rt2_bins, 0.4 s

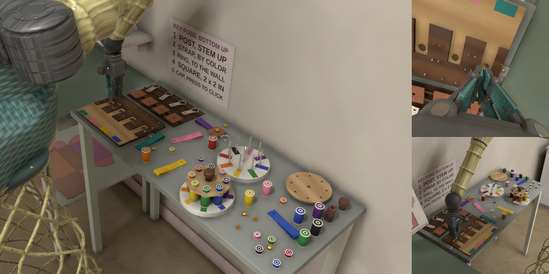R 642 238 54, -1 -1 -100, 16 99 -1, 4. Base. Camera -363 -900 905, 68 46 -57, 60 -79 7

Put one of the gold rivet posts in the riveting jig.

0 129 132 122 128 128 128 255 128 128 128
